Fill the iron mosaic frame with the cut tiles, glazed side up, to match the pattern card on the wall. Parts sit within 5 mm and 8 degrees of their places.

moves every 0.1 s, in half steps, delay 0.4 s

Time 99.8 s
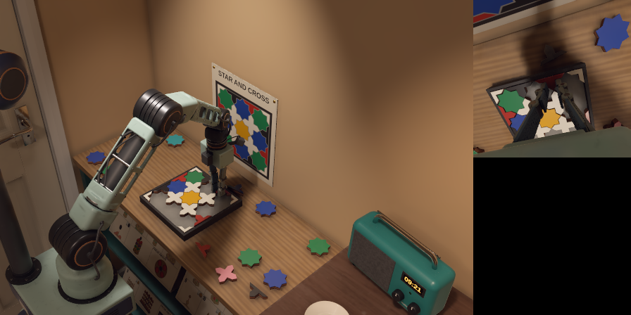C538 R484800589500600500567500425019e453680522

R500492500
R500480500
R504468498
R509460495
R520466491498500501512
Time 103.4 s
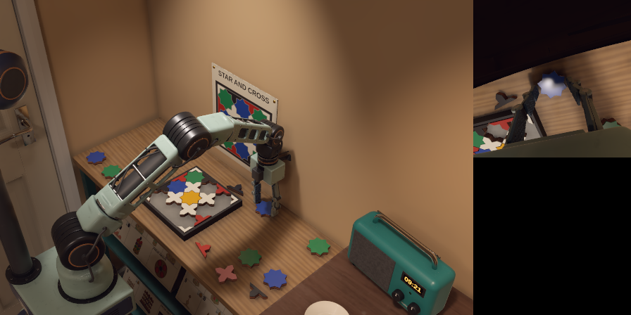C538 R523802574500600499565499424064e470692515

R500494500
R498480501
R495464503
R487456505500498500500
R473460513500492500500
R458466519500488500500
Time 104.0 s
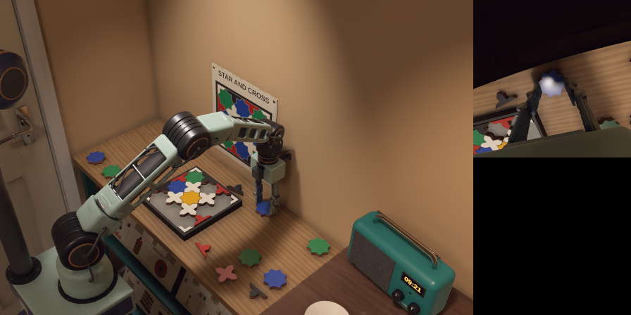C538 R523801574500600499565500424055e470692515

R438476528500484500500
R423484533500480500500
R410492540500476500500
R404498541498474501500
R402502542498474501500
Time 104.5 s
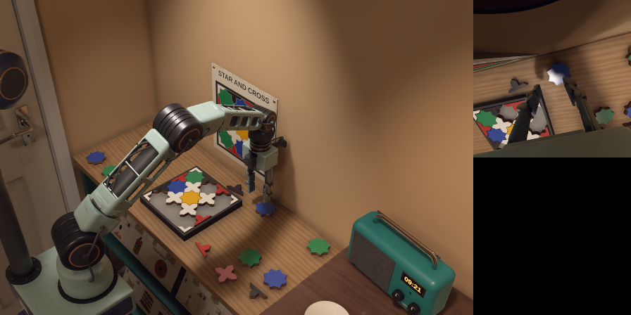C538 R513790578500600500571500430055e463683514

R409502541500476500500
R419508535501480502500
R436514528501484502500
R454520521500490500500
R470518512500494500500
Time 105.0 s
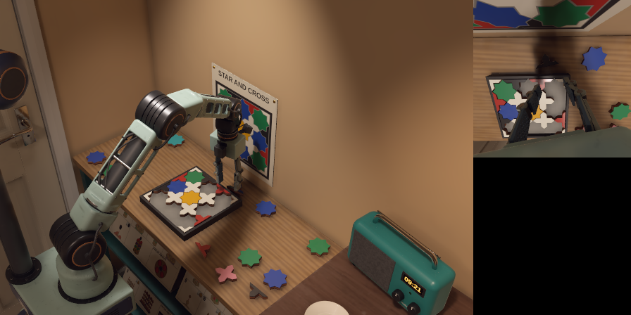C538 R488789589501600500586499448055e453678518

R483514507
R493508504
R498504501
hold
hold
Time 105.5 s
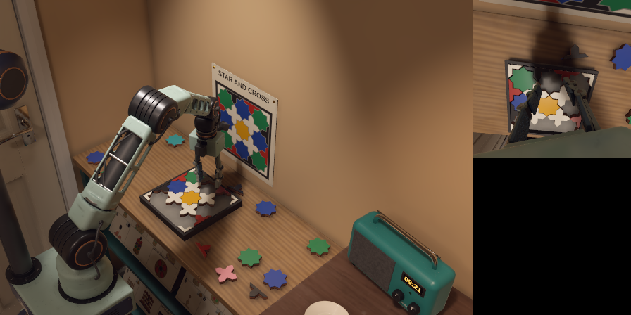C538 R476793594501600500590499456055e450678522

hold
R505490497
R513482495500498500504
R527486487500494500500
R542496481500488500508
R562500472500484500500e534514479
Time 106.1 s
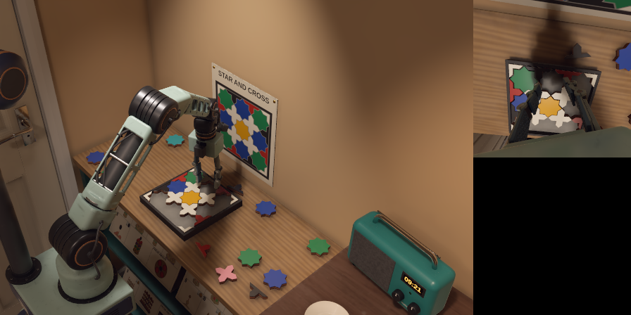C538 R476794594500600500590500456055e450678522

R577500467500482500505
R590500460500478500500
R596500459500476500505
R596500459500478500500
R592500461499478498505
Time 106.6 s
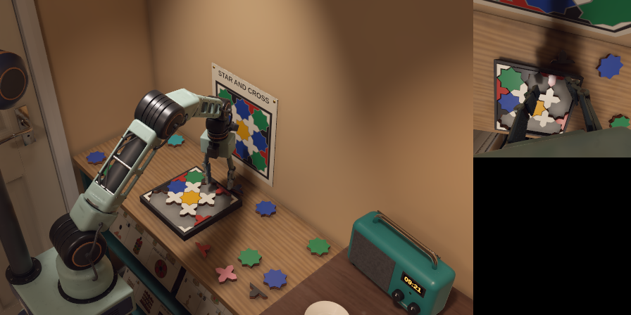C538 R490792588500600500594500467068e457680517

R581504465499482498500
R564510472499486498500
R544516480499490498500
R529516486
R517512493500498500500
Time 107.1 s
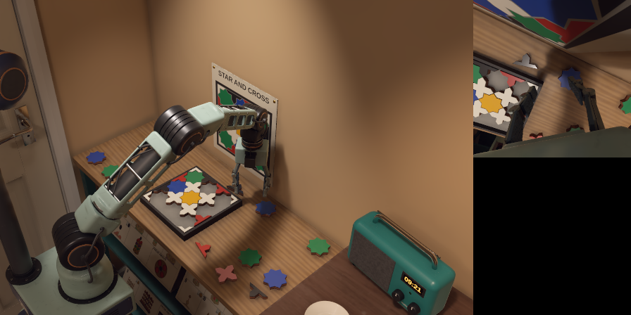C538 R515792577500600500599500488078e468687511

R508508498
R502504499
hold
R500500500
hold
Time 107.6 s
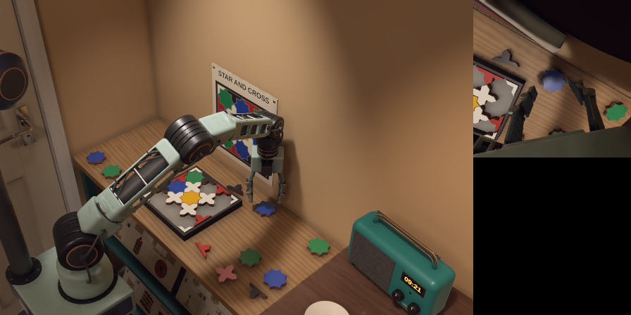C538 R522795574499600500600501493078e472691510

R500502500
R502512499
R504522498
R502526499
R500526500
R500518500
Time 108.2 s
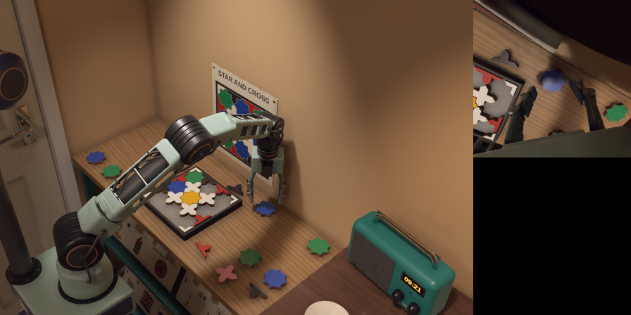C538 R523796574500600500600500493078e472691510

R501512502
hold
R500502500
R500500500502500499477
hold
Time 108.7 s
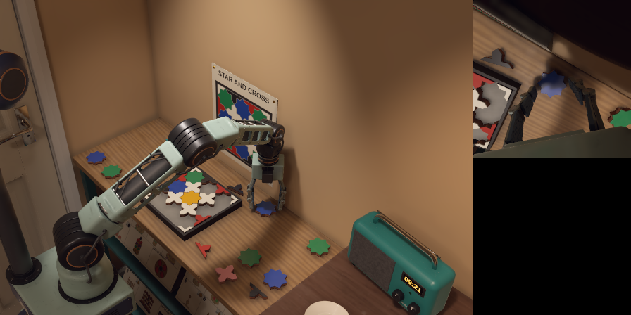C538 R523802573500600499600500493078e473694511

R500500500
hold
hold
hold
hold
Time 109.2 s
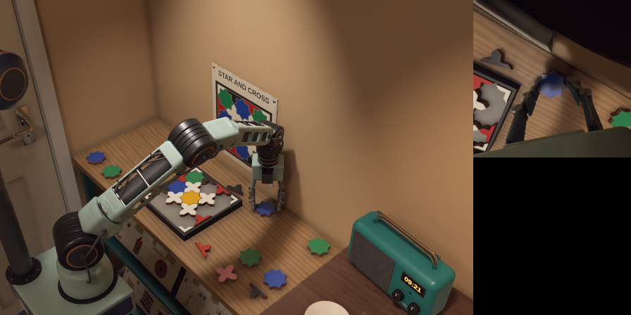C538 R523802574500600500600500493064e473694511

hold
R500504500500500500523
R500500500
R500490500
R500478500
R500474500
R500478500
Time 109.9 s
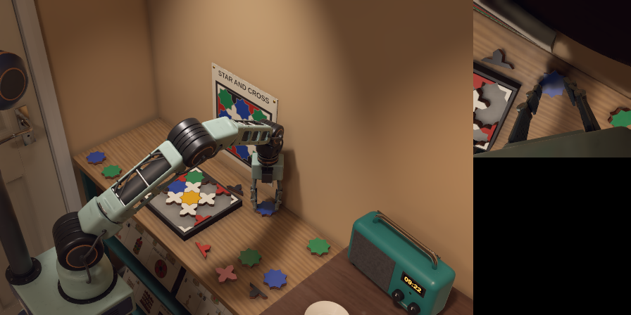C538 R523802574500600500600500493056e473693511

R500486500
hold
hold
hold
R504510498
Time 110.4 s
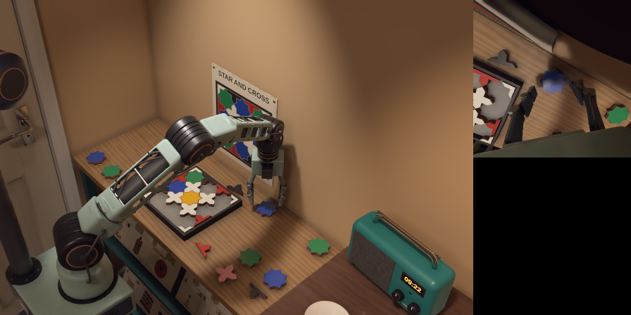C538 R523797574500600500600500493078e472691510

R506520499
R504524500
R502524499
R502516499
R500510500
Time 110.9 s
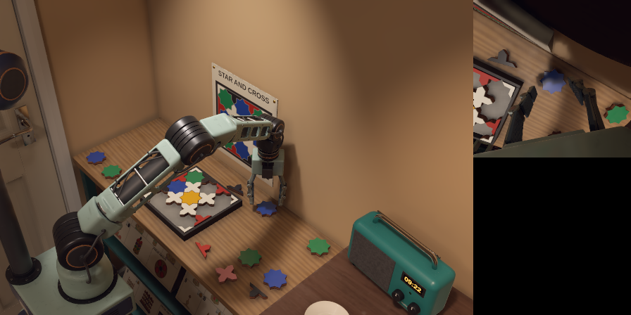C538 R523798574500600500600500493078e472691510

hold
R500502500
hold
R500500500500500500477
hold
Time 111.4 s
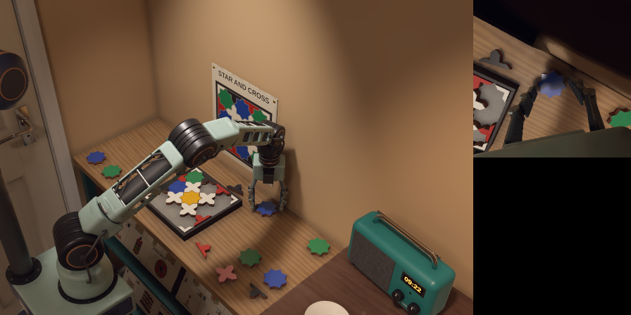C538 R524803573500600500600500493078e473694511

hold
hold
hold
hold
hold
hold
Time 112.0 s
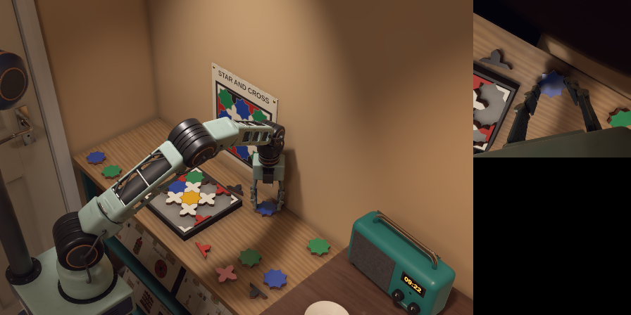C538 R524802573500600500600500493057e473694511

R502502499500500500522
R502498499
R500490500
R498478501
R500474500e498490492
R500478500e501494493
R502488499
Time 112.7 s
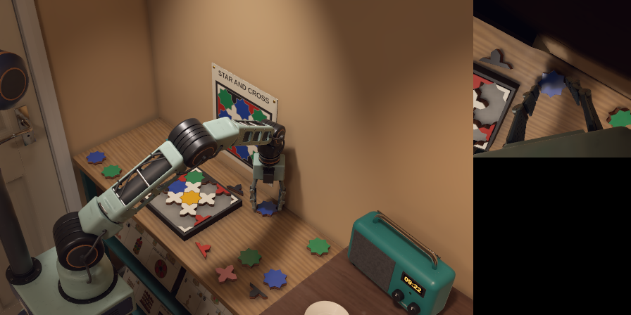C538 R524802573500600500600500493074e473694511

hold
R498498501
hold
hold
hold
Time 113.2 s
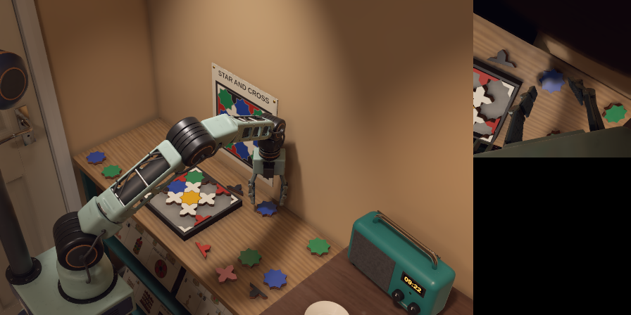C538 R524796573500600500600500493078e473692509

R502512499
R503522501500498500500
R503526501
R502524499
R500518500
R500512500
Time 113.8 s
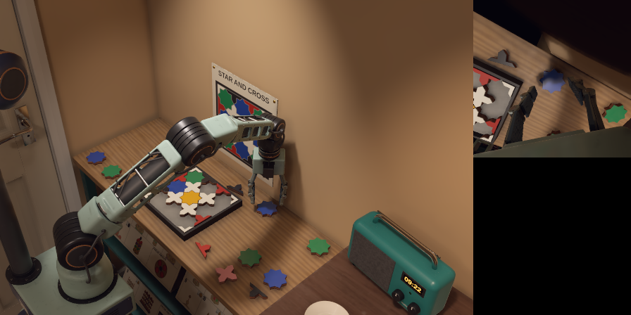C538 R524797573500600500600500493078e473692510

R500506500
hold
hold
R502500499500500500477
hold
